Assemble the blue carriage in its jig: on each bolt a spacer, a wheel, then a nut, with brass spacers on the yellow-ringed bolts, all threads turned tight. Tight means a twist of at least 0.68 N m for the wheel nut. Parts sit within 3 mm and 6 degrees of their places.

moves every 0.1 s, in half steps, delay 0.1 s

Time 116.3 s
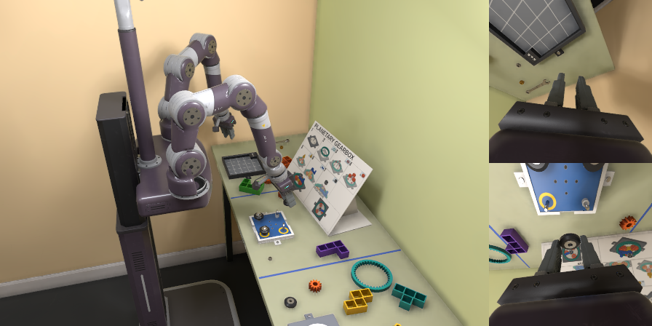C532 R537734559534593514459500591038e493617538 L477734693520593532414500552024e456614657

B485525500
B490516500
B495507500
hold
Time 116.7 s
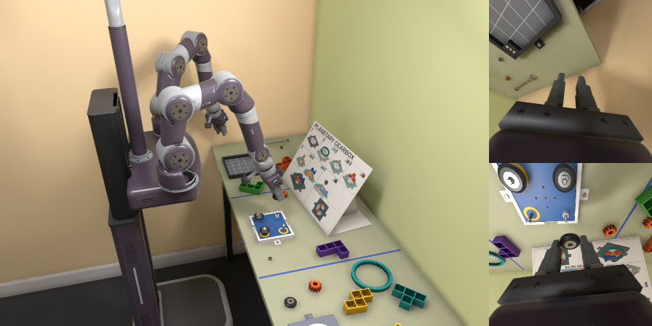C532 R531734566534593514460500591038e486617545 L471734699520593531414500552024e450613663

hold
hold
hold
hold
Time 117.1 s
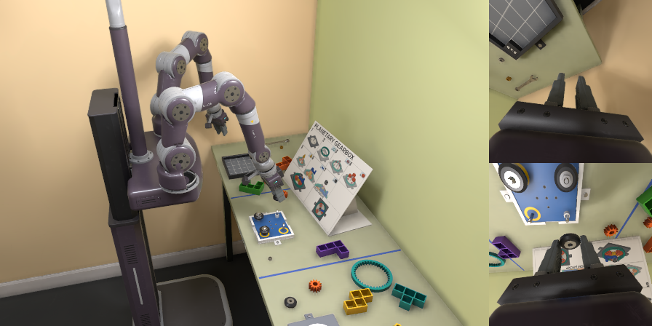C532 R532734565533593515460500591038e486617545 L471734698519593532414500552024e450614663

hold
hold
hold
R499506496 L511498499500502500507
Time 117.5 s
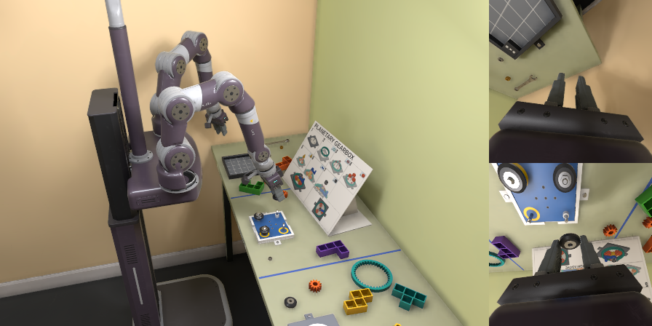C532 R531734565533593515460500591038e486617545 L471734698519593532414500552024e450614663

R497514495 L525498500500506500500
R498524493500502500500 L545498504500512500500
R498534493 L564496507502516499500
R498534493500502500500 L583498508501518498500
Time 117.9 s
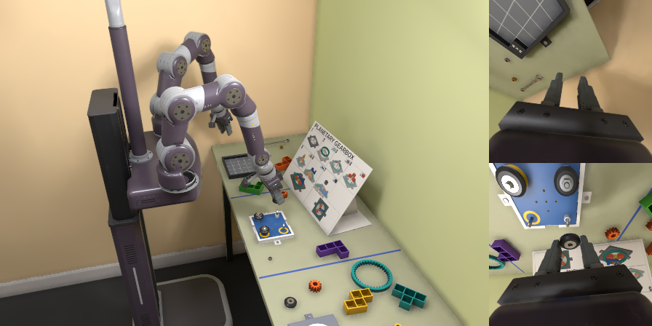C532 R531739564533593514460500592038e489621546 L481734700522593530419500558031e455615663

R498530493 L595498509500518500500
R497520495501502498500 L599498510500518500500
R499510498 L599496508501518498500
L599496508502516499500
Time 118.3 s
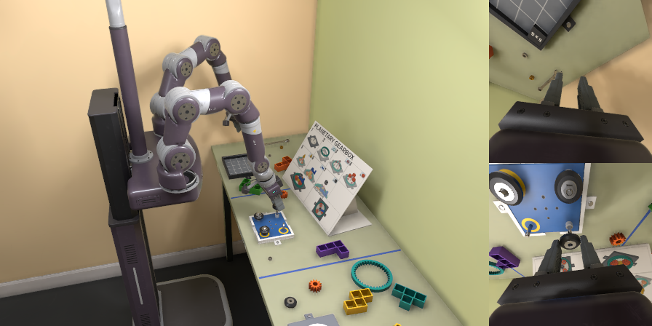C532 R531744563534593514461500592038e491625546 L502734702525593527427500569031e464619662

L600496506502516499500
L602498507501514498500
L601498508501514498500
L599498510501512498500
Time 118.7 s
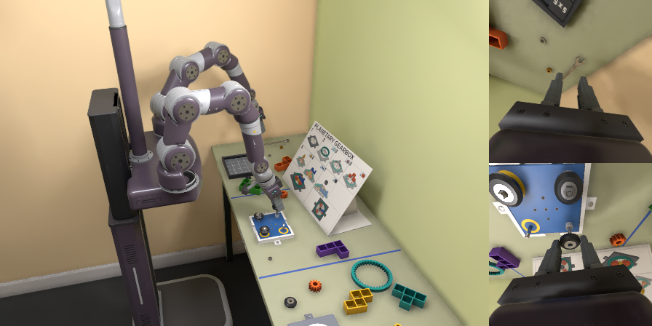C532 R531744563534593514461500592038e491625546 L524734704528593524435500576031e474627662

L597498509501512496500
L587506509503510497500
L571516507502508499500
L549530503
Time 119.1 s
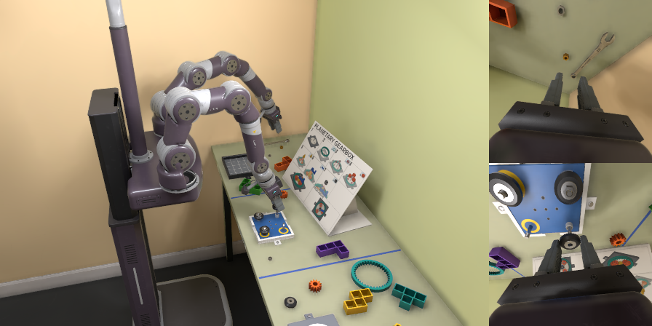C532 R531744563534593514461500592038e491625546 L543736706530593523441500581031e482638662

L529542501501502498500
L512544501
L502538501
L498524499
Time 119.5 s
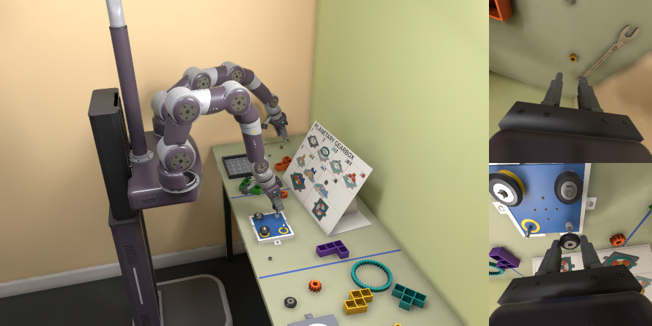C532 R531744563534593514461500592038e491625546 L547746706531593522442500582031e485648663

L498512499
hold
hold
hold
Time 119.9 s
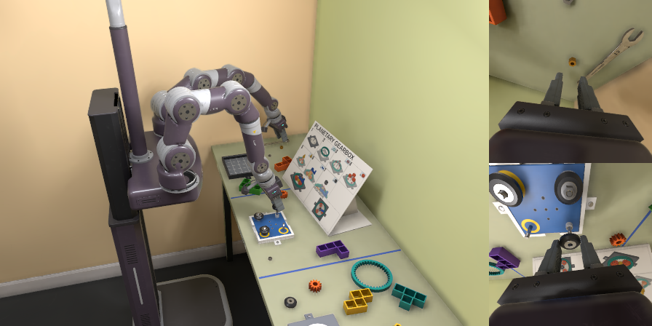C532 R531744563534593514461500592038e491625546 L547747706531592522442500582031e485649663

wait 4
R499504498
R498508499502500501500
R498510499
R498512499
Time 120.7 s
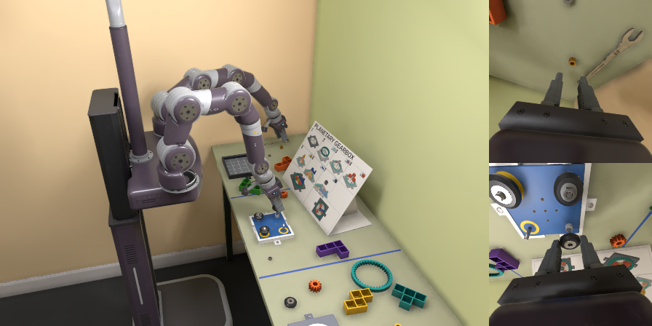C532 R531746564534593515461499592038e492626547 L547747707531592522442500582031e485649663

R498510499
R499504498
R499500498
hold
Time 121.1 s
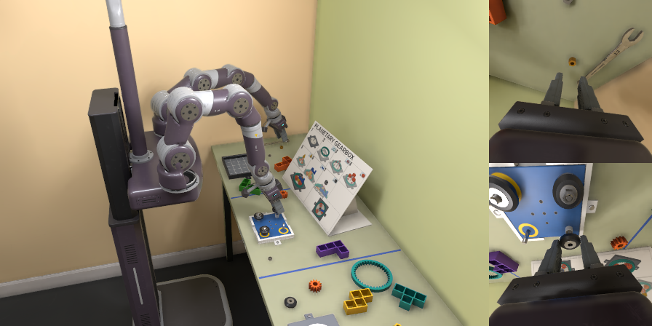C532 R531748564534593515461499592038e493628547 L547747707531592522442500582031e485649663

hold
R499504498 L498506499500502500496
R499510498 L497516497
R499516498 L497528497
R499518498 L499538496
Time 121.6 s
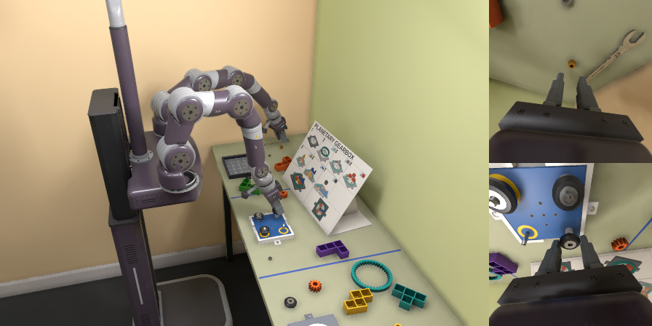C532 R531750564534593515461499592038e494630547 L547751706531592522443500582027e486652663

R499514498 L499536498
R499508498500498500510 L499530498
L499518498
L497508497501500498485
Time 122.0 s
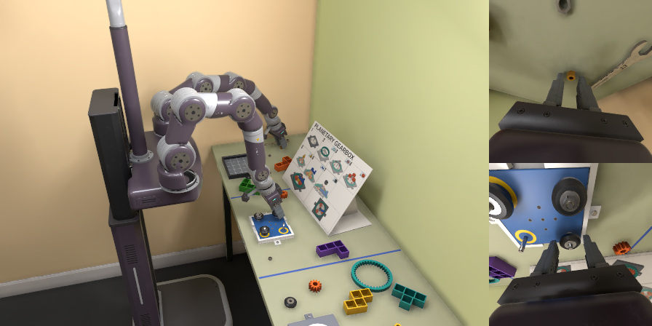C532 R531753564534593515461499592048e495632547 L547758706531592522443500582027e486659664

R498488499
R498476499 L499496498
R501456498 L499488498
R500442494500502500505 L498474499500500500497
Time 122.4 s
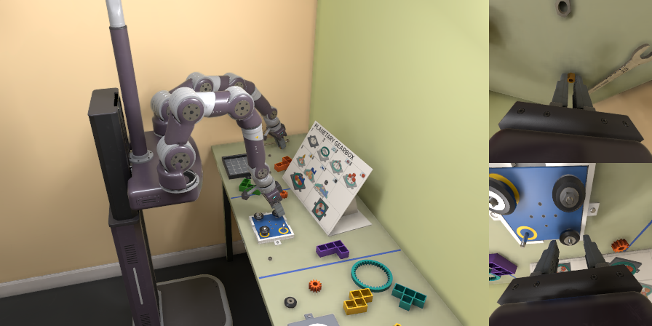C532 R531747564534593515461499592048e492627547 L547758706532592522443500582014e486658664

R499436481500506500500 L498456499
R499440465499510502500 L499438498
R502456438499518502500 L499424496
R504474416499526502500 L499420489
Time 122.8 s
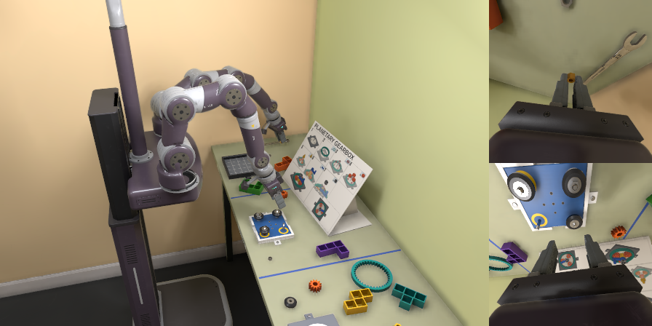C532 R531735556534593512468499595053e487617541 L547746706532592522443500582014e485648663

R505488398499532502500 L497430472499504502500
R506496386498536499500 L496446453499508502500
R505500381498538499500 L496466431500510500500
R503498379499538502500 L493482409500514500500
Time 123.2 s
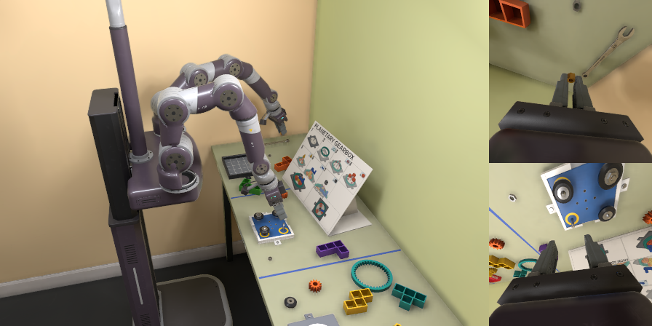C532 R533734534536593503493499600053e487615530 L546734697533592521447500585014e483635657

R503500379499538502500 L492492397500518500500
R503500379498538501500 L492498392500520500500
R503500379498538501500 L492500390498520501500
R501498380499536502500 L492498390498520501500
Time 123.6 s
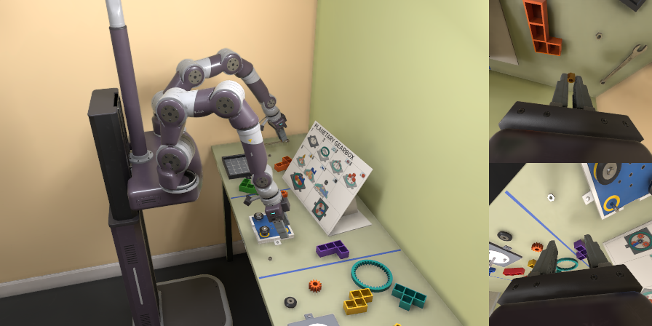C532 R534734509534594494521499598053e488616518 L545733674535592516459500591014e484627646

R501498380500534500500 L492498390500522500500
R500500378498532499500 L493500388500524500500
R500500376498532499500e509508434 L493500388498524499500e500494469
R500498378499530502500e506504462 L493500388498524501500e504488447
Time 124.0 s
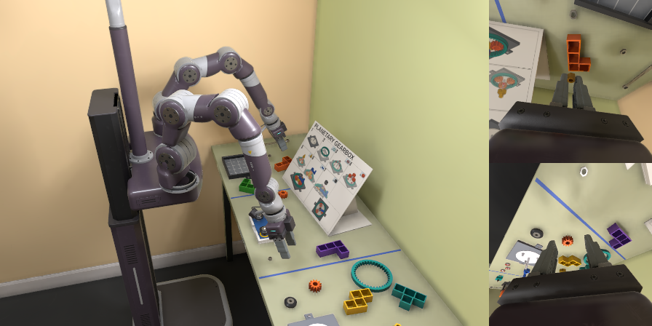C532 R535734485531594486543499590053e490617505 L543733651538592510475500597014e483623635

R499504386499526502500 L493500386500526500500
R498514398500522500500 L493500388500526500500
R498528423501516498500 L493498386500526500500
R495542449500510500500 L494498384498526499500
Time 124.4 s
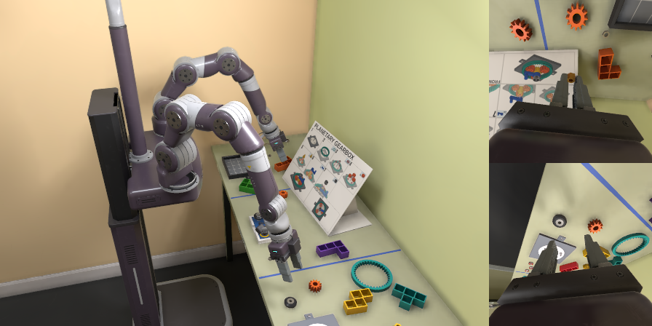C532 R536738465527595482557499582053e491623495 L542734627539592503494500600014e484621623

R493546471 L494498384498526499500
R494544490498502499500 L493500386499528502500
R494530498 L491500386499528502500
R496516499 L492498384498526499500
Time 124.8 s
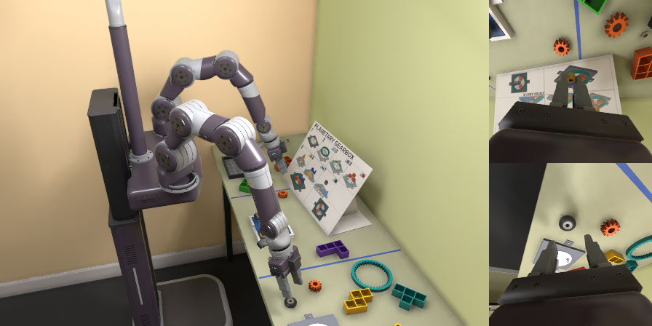C532 R535747461526595481559500581053e494631491 L541734603538592495514500599014e483621611

L492498384498526499500
L490498383500528500500
L489498385500526500500
L491498386498524499500
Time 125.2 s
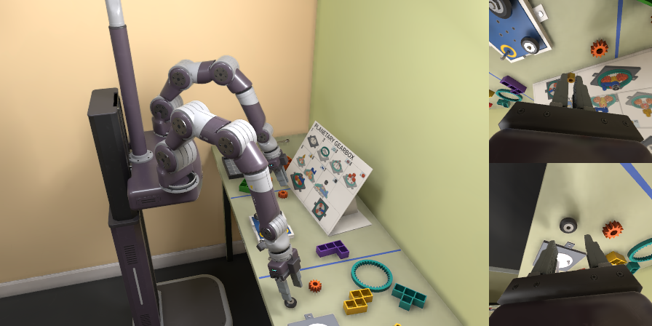C532 R535748461526594481559500581053e494631491 L539734579536592488533500594014e482622599

R499498502 L491500386498524499500
L491500388498524499500
L490502392500524500500
L490504398498522499500
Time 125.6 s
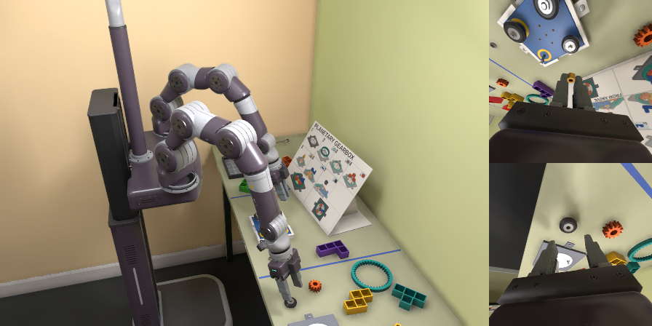C532 R535748461526594481559500581053e494631491 L537734555533593482549500587014e480626587

L491516419498516499500
L493530440498512499500
L495536464
L496536482
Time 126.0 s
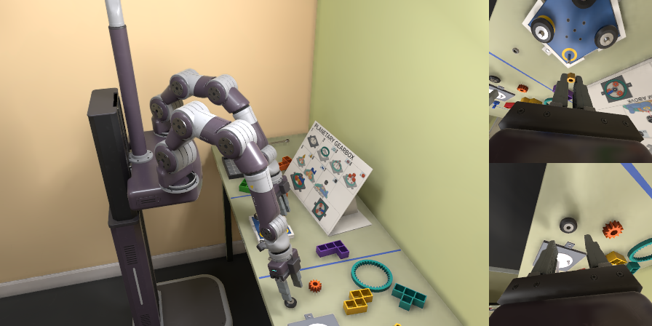C532 R535748461526594481559500581053e494631491 L536740541531592478557500582014e481633580

L497526495
L498514499
L498504501
hold
